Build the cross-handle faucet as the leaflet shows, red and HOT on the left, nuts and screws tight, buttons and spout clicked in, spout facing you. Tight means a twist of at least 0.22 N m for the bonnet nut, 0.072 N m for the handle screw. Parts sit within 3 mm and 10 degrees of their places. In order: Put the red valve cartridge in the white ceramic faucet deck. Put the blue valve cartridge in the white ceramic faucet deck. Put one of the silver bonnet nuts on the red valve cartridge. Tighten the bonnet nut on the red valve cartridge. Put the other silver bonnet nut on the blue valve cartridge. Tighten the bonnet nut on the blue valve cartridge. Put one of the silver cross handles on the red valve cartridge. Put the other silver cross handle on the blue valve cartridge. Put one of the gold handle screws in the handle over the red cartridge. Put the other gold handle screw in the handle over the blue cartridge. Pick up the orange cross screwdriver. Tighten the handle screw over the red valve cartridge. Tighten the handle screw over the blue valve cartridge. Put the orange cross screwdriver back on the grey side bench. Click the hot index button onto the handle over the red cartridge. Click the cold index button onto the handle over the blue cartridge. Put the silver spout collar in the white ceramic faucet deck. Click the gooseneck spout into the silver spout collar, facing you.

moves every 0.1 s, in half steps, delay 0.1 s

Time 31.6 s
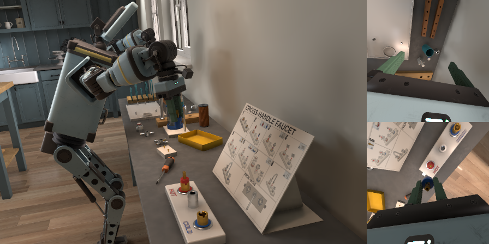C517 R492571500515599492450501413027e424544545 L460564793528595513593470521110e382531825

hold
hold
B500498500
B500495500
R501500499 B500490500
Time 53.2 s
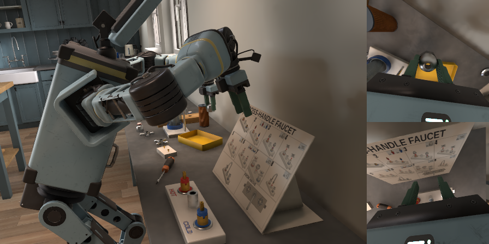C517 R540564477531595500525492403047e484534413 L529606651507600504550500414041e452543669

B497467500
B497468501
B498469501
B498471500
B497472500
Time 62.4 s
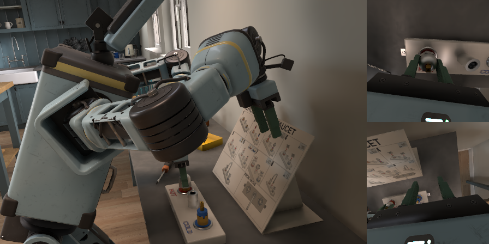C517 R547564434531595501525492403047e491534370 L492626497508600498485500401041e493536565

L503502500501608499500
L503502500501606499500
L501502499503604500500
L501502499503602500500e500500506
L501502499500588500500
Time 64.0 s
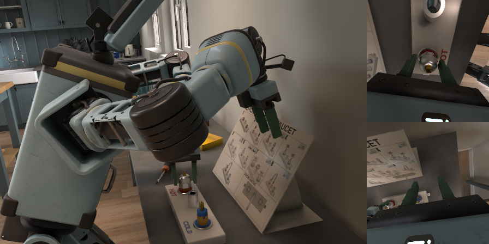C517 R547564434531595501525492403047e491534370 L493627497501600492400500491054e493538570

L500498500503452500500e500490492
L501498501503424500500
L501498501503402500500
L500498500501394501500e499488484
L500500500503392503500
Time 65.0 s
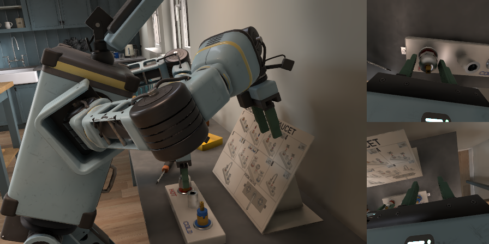C517 R547564434531595500525492403047e491534370 L493627497502600500530500405054e493536565

L500500500499392501500e500498500
L500500500499392501500
L500500500499392501500e499494496
L500500500499392499500
L500500500499392499500
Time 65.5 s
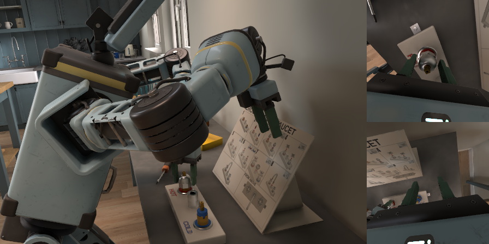C517 R547564434531595501525492403047e491534370 L493626497500600500597500477054e493534564

L500500500500390500500e499492496
L500500500500390500500
L500500500500392500500e498488489
L500500500500392500500
L500500500499392499500
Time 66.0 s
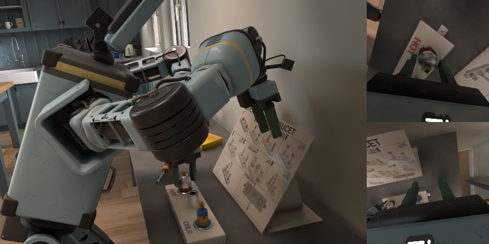C517 R547564434531595501525492403047e491534370 L493626497500600500569500572054e493532563

L500500500499394499500
L500500500500406500500
L500500500500426500500e497488491
L500500500500450500500
L500500500500470500500
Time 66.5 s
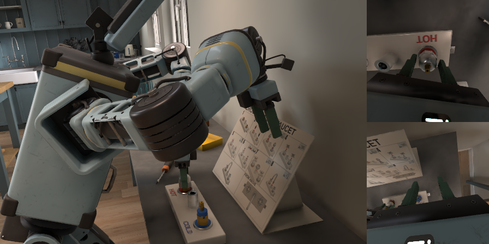C517 R547564434531595501525492403047e491534370 L493626497500600500499500600054e492529561

L500500500500486500500
L500500500500494500476
hold
hold
hold
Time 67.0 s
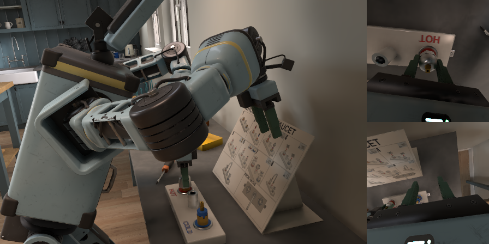C517 R547564434531595501525492403047e491534370 L493627497500600500491500600041e492529561

L500500500500502500500
L500500500500522500500
L500500500500550500500
L500500500500578500500
L500500500500600500500
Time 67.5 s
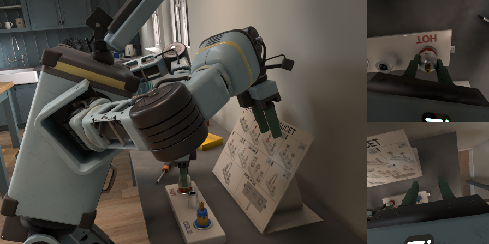C517 R547564434531595501525492403047e491534370 L493627497500600500526500596041e492531562

L499500501501608501500e501506504
L499500501501610501500
L500500503501612501500
L500500503503612500500
L500500503503612500500e501504501
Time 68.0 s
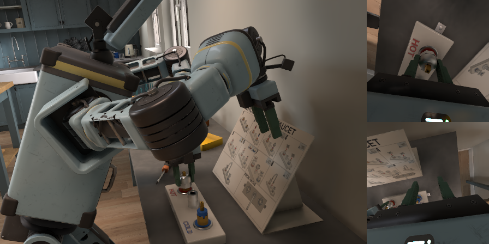C517 R547564434531595501525492403047e491534370 L492627497500600499597500525041e493534564

L501500501501612501500
L501500501501612499500
L503500503501612499500
L503500503501612501500e500500500
L503500503501612499500
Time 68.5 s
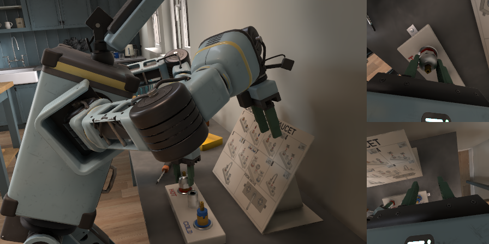C517 R547564434531595501525492403047e491534370 L492627497500600499568500427041e493536565

L503500503501610499500
L504500502503610500500
L504500502501612499500
L503500500501612499500e500500500
L503500500501612499500
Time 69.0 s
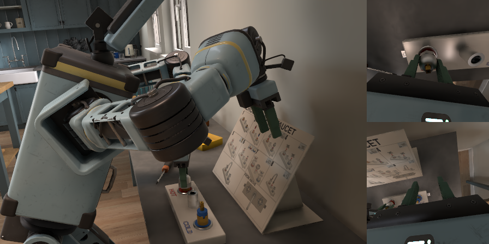C517 R547564434531595501525492403047e491534370 L492627497500600499470499405041e494538566

L503500500501612499500
L503500500501612499500
L503500500501610499500e500498497
L501500499501592499500
L501500499501568499500
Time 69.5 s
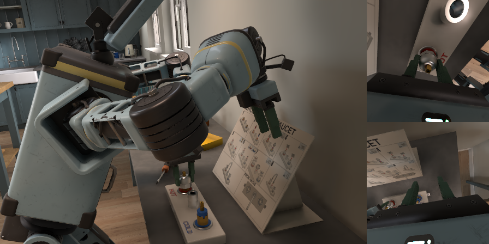C517 R547564434531595500525492403047e491534370 L492627497500600500403499474041e494539566

L501500499501540499500
hold
hold
L501500499501500499513
hold
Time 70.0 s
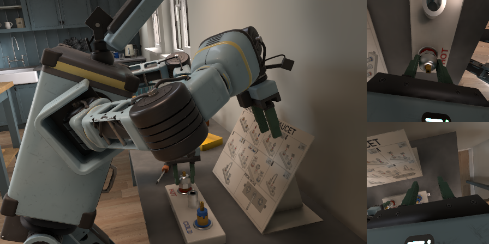C517 R547564434531595501525492403047e491534370 L492627497500600500400500492041e494539566

hold
hold
L500500500500498500500
L500500500500478500500
L500500500500450500500
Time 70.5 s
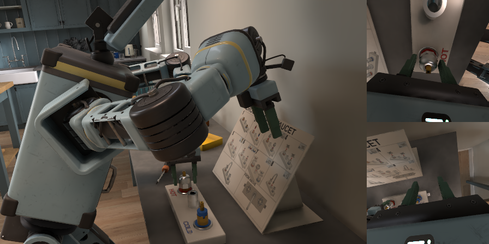C517 R547564434531595501525492403047e491534370 L493627497500600500401500485054e494539566

L500500500500424500500e500496500
L500500500500404500500
L500500500500394500500
L500498500499392499500e499492499
L500500500499390499500
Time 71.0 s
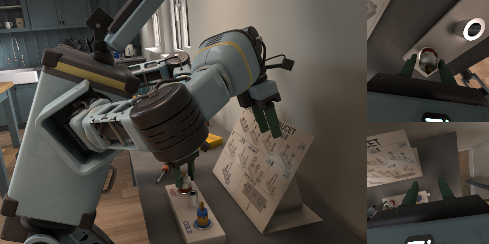C517 R547564434531595501525492403047e491534370 L493627497500600500449500414054e494538566

L500500500500390500500
L500502500500392500500e499490496
L500500500499392499500
L499500499499392499500
L499500499500392500500
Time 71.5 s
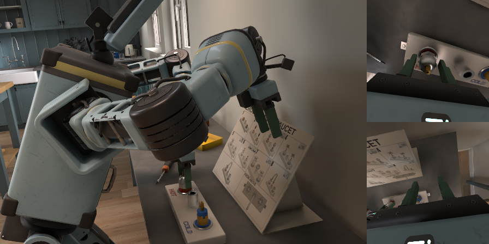C517 R547564434531595500525492403047e491534370 L492627497500600500549500413054e493536565

L500500500500392500500e499490496
L500500500499392499500
L500500500499392499500
L500500500500390500500
L501500501500390500500e499490496
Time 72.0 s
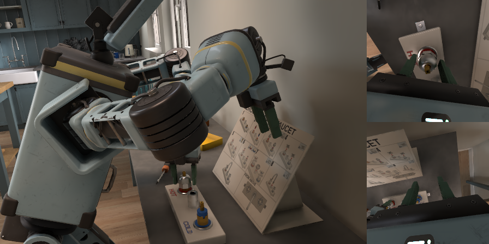C517 R547564434531595501525492403047e491534370 L492627497500600500600500497054e493535564

L500500500500392500500
L500500500500392500500
L500498500499392499500e497488494
L500500500499392499500
L500500500500392500500
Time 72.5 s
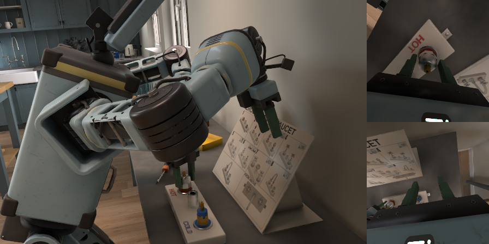C517 R547564434531595501525492403047e491534370 L493627497500600500553500585054e493532563

L500500500500406500500e497486491
L500500500500426500500
L500500500500450500500
L500500500500470500500
L500500500500486500500
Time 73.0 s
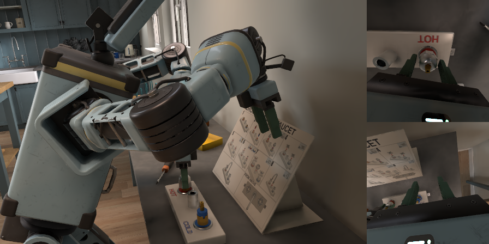C517 R547564434531595501525492403047e491534370 L493627497500600500494500600054e492530561

L500500500500494500476
hold
hold
hold
L500500500500502500500
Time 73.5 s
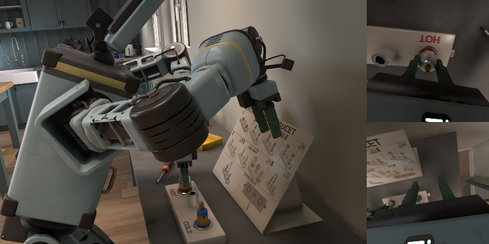C517 R547564434531595501525492403047e491534370 L493627497500600500491500600041e492530561

L500500500500522500500
L500500500500550500500
L500500500500578500500
L500500500500600500500
L499500501500608500500e501508504
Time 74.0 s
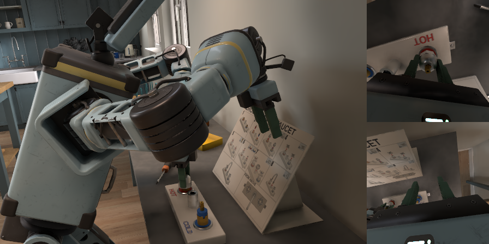C517 R547564434531595501525492403047e491534370 L493627497500600500545500589041e493532563

L499500501500610500500
L500500503501612501500
L500500503501612501500
L500500503501612501500e500502500
L501500501501612501500
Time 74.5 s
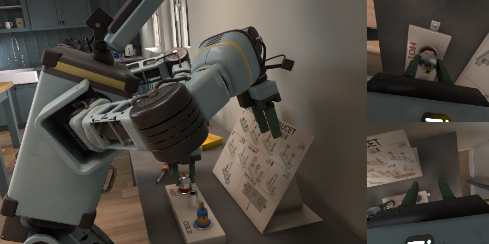C517 R547564434531595501525492403047e491534370 L492627497500600499600500504041e493534564

L501500501503612500500
L503500503500612500500
L503500503500612500500
L503500503501610499500e500500500
L503500503501610499500
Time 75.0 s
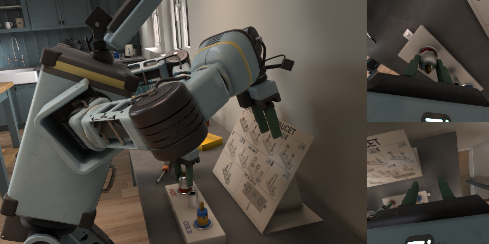C517 R547564434531595501525492403047e491534370 L492627497500600499552500415041e493537565

L504500502501612499500
L504500502501612499500
L503500500501612499500
L503500500501612499500e500498497
L503500500501612499500
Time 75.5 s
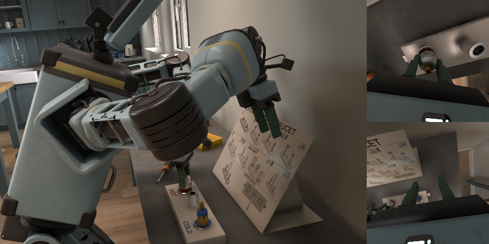C517 R547564434531595501525492403047e491534370 L492627497500600499450499413041e494538566

L503500500501612499500
L503500500501610499500
L501500499501592499500
L501500499501568499500
L501500499501540499500e500494494
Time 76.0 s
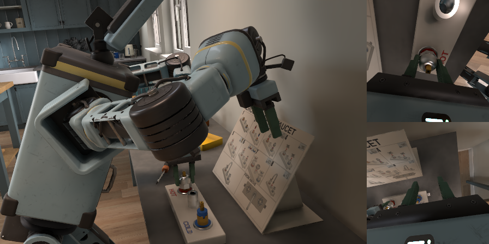C517 R547564434531595501525492403047e491534370 L492627497499600500401499485041e494540567

hold
hold
hold
L501500499501500499513
hold
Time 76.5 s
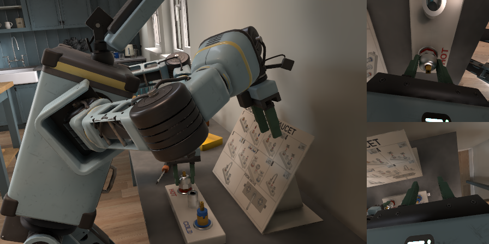C517 R547564434531595501525492403047e491534370 L492627497500600500400500492045e494539566

hold
L500500500
L500500500500498500500
L500500500500478500500
L500500500500450500500
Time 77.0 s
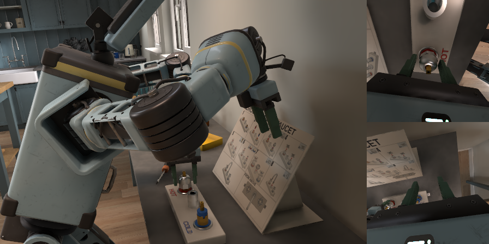C517 R547564434531595501525492403047e491534370 L493627497500600500401500485054e494539566

L500500500500422500500
L500500500499402499500e499492499
L500500500499394499500
L500500500500392500500
L500500500500392500500
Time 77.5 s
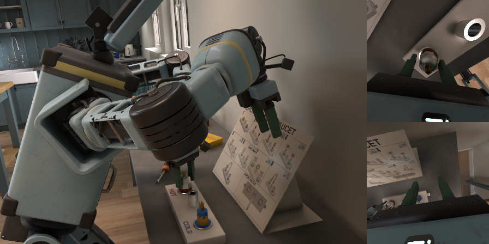C517 R547564434531595500525492403047e491534370 L493627497500600500450500413054e494538566

L499500499500392500500e500494497
L497500500499392499500
L500500500499392499500e499492499
L503498500499392499500
L500500500500392500500
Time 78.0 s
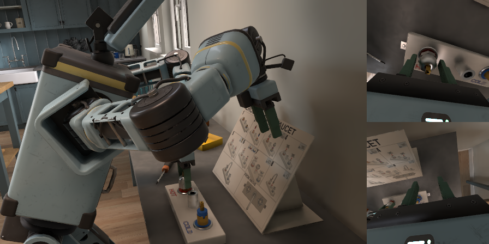C517 R547564434531595501525492403047e491534370 L493627497500600500549500413054e493536565

L499502501500390500500e500496497
L500500500499390499500
L500500500499392499500e499492496
L500498500500392500500
L500500500500392500500e499492496
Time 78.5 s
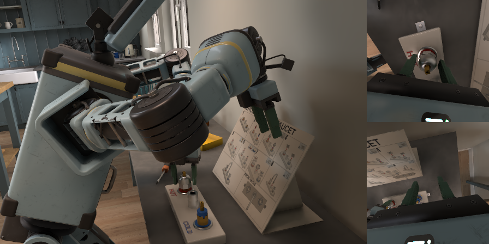C517 R547564434531595501525492403047e491534370 L492627497500600500600500497054e493535564

L500500500499392499500
L500500500499392499500e497486494
L500500500500390500500
L501500499500390500500
L500502500500394500500
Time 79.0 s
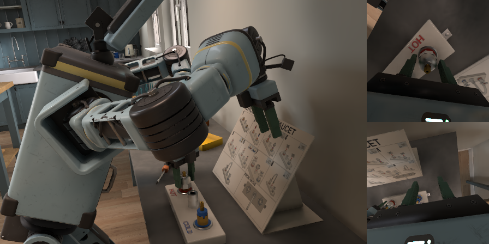C517 R547564434531595501525492403047e491534370 L493627497500600500553500585054e493533563

L500500500500408500500e497486494
L500500500500426500500
L500500500499450499500
L499500501500470500500
L500498500500486500500
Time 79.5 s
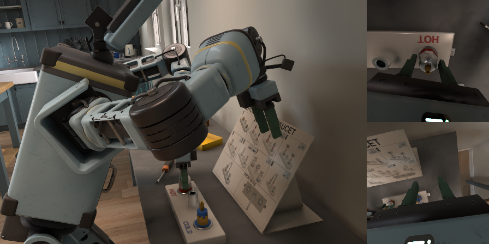C517 R547564434531595500525492403047e491534370 L492627497500600500494500600054e492531562

L501500499500494500476
hold
hold
hold
L500500500500502500500
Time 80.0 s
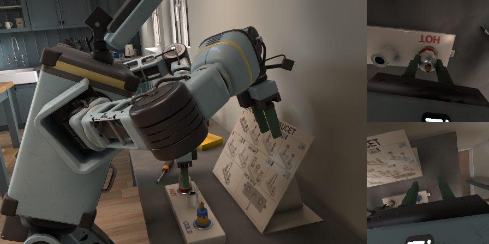C517 R547564434531595501525492403047e491534370 L493627497500600500491500600041e492531561

L500500500500522500500
L500500500500550500500
L500500500500578500500
L499500501500600500500
L499500501500610500500e501506504
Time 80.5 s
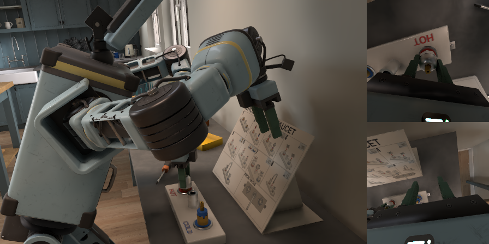C517 R547564434531595501525492403047e491534370 L493627497500600500546500589041e493533563

L499500501500612500500
L500500503501612501500
L500500503501612501500
L500500503501612501500e500502503
L500500503501614501500
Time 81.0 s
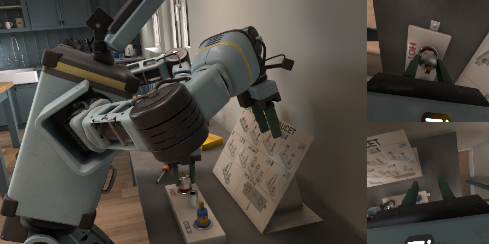C517 R547564434531595501525492403047e491534370 L492627497500600500600500503041e493535564

L501500501501614501500
L503500503501612501500
L503500503501612501500e501506504
L503500503501612501500
L503500503501612501500
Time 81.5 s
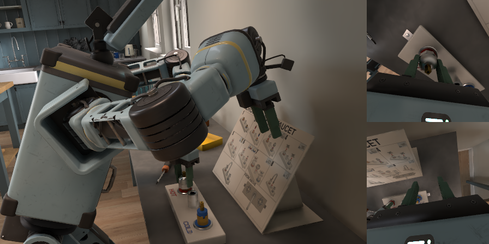C517 R547564434531595501525492403047e491534370 L492627497500600499550499413041e493537565

L504500502503612500500e500502497
L504500502503612500500
L504500502503612500500
L503500500503596500500
L503500500503576500500e500496494
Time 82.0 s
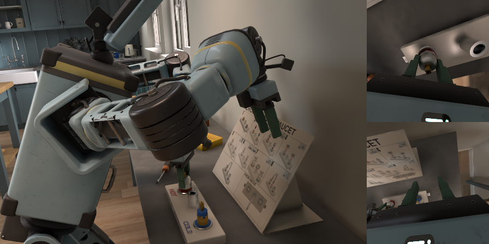C517 R547564434531595500525492403047e491534370 L492627497500600499452499412041e494539566

L504500499501558499500
L504500499501546499500
L504500499501536499500
L504500499501528499500
L504500499501516499500
